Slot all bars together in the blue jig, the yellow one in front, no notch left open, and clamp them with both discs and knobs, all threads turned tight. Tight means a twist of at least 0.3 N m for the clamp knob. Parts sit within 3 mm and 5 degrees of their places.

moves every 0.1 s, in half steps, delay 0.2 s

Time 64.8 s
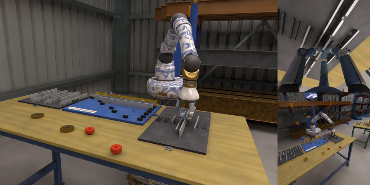C513 R557574459501600500593499463000t500489646i506504644m496504645e551461523

R499456502500504500500
R495440504500510500500
R483436512500520500500
R466444522500530500500
R444456538500538500500
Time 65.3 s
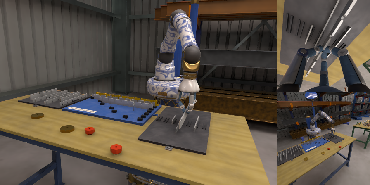C513 R556562460501600500589499455000t500489646i506504644m496504645e550454528

R426468549502544501500
R415480556502550501500
R411488558502552501500
R410488560500550500500e482474531
R410488560500550500500
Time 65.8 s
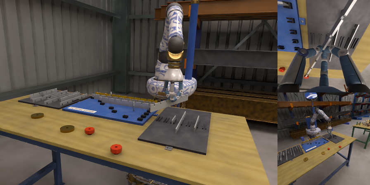C513 R538555471501600500567499425000t500489646i506504644m496504645e546446536

R411488558502550501500
R410490560502550501500
R410490560502552501500
R411490558502552501500
R413490560502550501500
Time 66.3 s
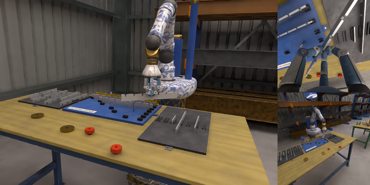C513 R511552488501600499520499402000t500489646i506504644m496504645e538439546

R411490558502550501500
R416492555500548500500
R424498551500544500500
R439510542502534501500
R454520531502526501500
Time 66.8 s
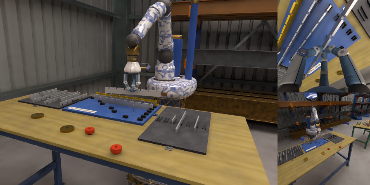C513 R489551502501600499478500403000t500489646i506504644m496504645e532437550

R472536517502516501500
R488548509
R496550502
R500544500
R500530500e494516481
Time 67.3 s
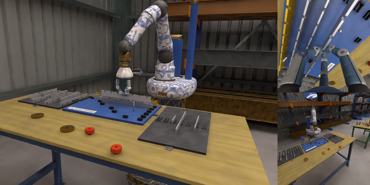C513 R480561508501600501462501408000t500489646i506504644m496504645e526441546

R502516501
R502506501
hold
R500498500
hold
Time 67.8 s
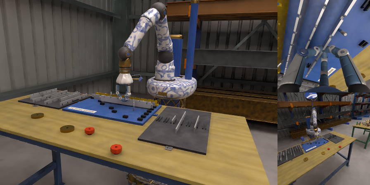C513 R480568508500600501462501408000t500489646i506504644m496504645e524445542

hold
hold
R500498500501502498500
R500500500
R497504500500502497500
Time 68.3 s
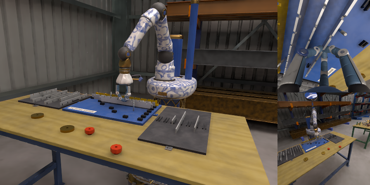C513 R480568508500600501462501408000t500489646i506504644m496504645e524445542

R497508500500502497500
R500508500
R500508500
R502508501
R499510502
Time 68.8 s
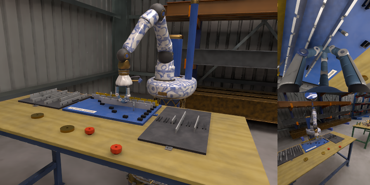C513 R480570508502600501460502408000t500489646i506504644m496504645e522447540

R500508500
R500506500
R500504500
hold
R500498500
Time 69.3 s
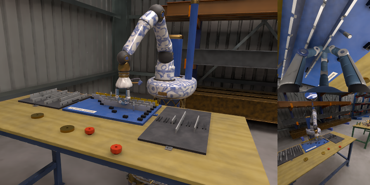C513 R480573508502600501460502408000t500489646i506504644m496504645e521448539

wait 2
R500500500t500513493i486492490m515490489
Rt500501500i499500500m501500500
Rt500499500i501500500m499500500
Rt500498500i501500500m499500500
R500500500t500498499i501500499m499500499
R500498500t500498499i502501499m498501499
R500494500t500497499m498501499
R500490500t500498500m498501500
R500486500t500500501
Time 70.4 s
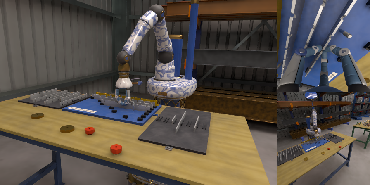C513 R480573508502600501460502408007t500485646i510506644m493506645e521448539

R500484500i501500501m496501501
R500474500t500500501i503501502m495502501
R500466500t500499500m494502501
R500462500i503502502m496501501
R500464500
